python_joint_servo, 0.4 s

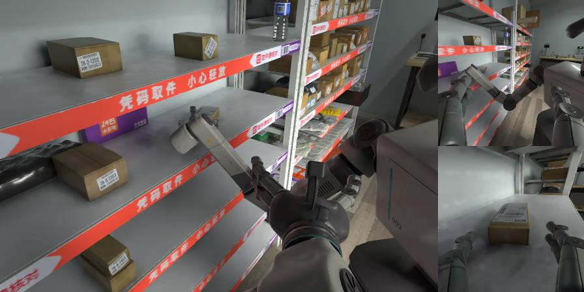R joints 54 4 19 98 92 91 -49, 568 -635 322, -27 -94 -19, -96 27 0, 118, tips 0 -68 147, 12 67 148, -12 67 148. L joints 65 22 -17 100 -56 86 -130, 456 57 519, -34 -94 -7, -94 34 -3, 126, tips 0 75 145, 12 -74 147, -12 -74 147. Torso joints 169. Camera 638 420 774, -12 -88 -46, -99 14 -1
right.servo_j([0.945, 0.066, 0.324, 1.716, 1.599, 1.585, -0.849])
right.gripper.move(0.118)
right.move_thumb(0.000, -0.068, 0.147)
right.move_index(0.012, 0.067, 0.148)
right.move_middle(-0.012, 0.067, 0.148)
left.servo_j([1.141, 0.376, -0.294, 1.748, -0.985, 1.498, -2.262])
left.gripper.move(0.126)
left.move_thumb(0.000, 0.075, 0.145)
left.move_index(0.012, -0.074, 0.147)
left.move_middle(-0.012, -0.074, 0.147)
torso.move(0.169)

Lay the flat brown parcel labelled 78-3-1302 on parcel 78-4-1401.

right.servo_j([0.943, 0.102, 0.390, 1.706, 1.649, 1.537, -0.851])
right.gripper.move(0.092)
right.move_thumb(0.000, -0.049, 0.148)
right.move_index(0.012, 0.051, 0.149)
right.move_middle(-0.012, 0.052, 0.150)
